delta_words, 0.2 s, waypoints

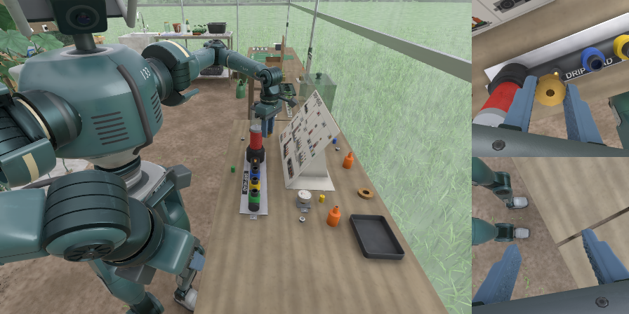R -97 346 230, 15 90 40, 94 0 -35, 66. L 116 443 820, 1 100 -1, -63 0 -77, 30. Base. Camera 648, -1 56 83, 100 1 0

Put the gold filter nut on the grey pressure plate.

R near 1 cw 1 L left 23 up 20 away 53 ccw 10 close 9 B500500500
